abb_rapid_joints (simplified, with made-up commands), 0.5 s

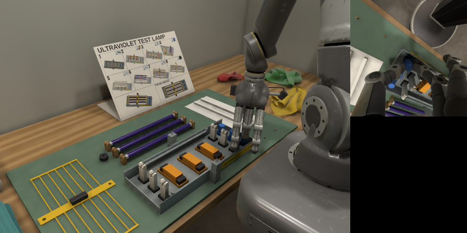R joints 39 19 2 135 -7 33 -167, 345 -213 75, -3 5 -100, -48 87 6, 14, tips 0 -19 175, 30 94 176, 0 18 177, -30 95 176. Torso joints 800. Base. Camera -7 495 565, 59 -63 -50, -72 -69 1
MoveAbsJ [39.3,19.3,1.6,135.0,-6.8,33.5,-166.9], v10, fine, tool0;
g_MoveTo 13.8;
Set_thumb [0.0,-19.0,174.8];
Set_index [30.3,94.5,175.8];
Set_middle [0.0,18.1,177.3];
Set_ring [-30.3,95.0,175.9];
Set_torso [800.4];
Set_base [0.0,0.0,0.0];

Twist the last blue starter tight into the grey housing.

MoveAbsJ [42.7,21.7,5.3,134.9,-9.2,30.9,-163.4], v30, fine, tool0;
g_MoveTo 0.0;
Set_thumb [0.0,8.0,161.1];
Set_index [30.3,94.5,175.7];
Set_middle [0.0,-23.9,153.2];
Set_ring [-30.3,94.6,176.1];
Set_base [0.2,0.0,0.0];
